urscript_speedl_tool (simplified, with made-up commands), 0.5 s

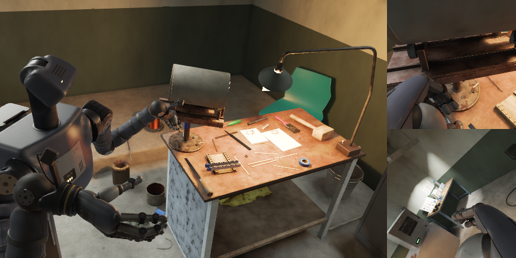R -55 492 498, 86 10 51, 50 10 -86, 96, tips 15 -12 123, 21 106 124, 4 106 125, -13 107 122, -28 104 102. L -5 906 1431, 47 88 2, 6 -1 -100, 17, tips 15 -30 125, 21 -63 125, 4 -62 125, -13 -63 122, -28 -65 109. Base. Camera 1135, 4 54 84, 100 -7 0

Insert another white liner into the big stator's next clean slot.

right: speedl(in_tool([0.000, 0.000, 0.000, 0.00, 0.00, 0.00]), a=5)
right: rq_move(0)
right: set_thumb([0.000, 0.000, 0.000])
right: set_index([0.000, 0.000, 0.000])
right: set_middle([0.000, 0.000, 0.000])
right: set_ring([0.000, 0.000, 0.000])
right: set_little([0.000, 0.000, 0.000])
left: speedl(in_tool([0.110, 0.030, 0.208, 0.06, -0.05, -0.11]), a=5)
left: rq_move(210)
left: set_thumb([0.000, 0.000, 0.000])
left: set_index([0.000, 0.000, 0.000])
left: set_middle([0.000, 0.000, 0.000])
left: set_ring([0.000, 0.000, 0.000])
left: set_little([0.000, 0.000, 0.000])
set_base([0.000, 0.000, 0.000])
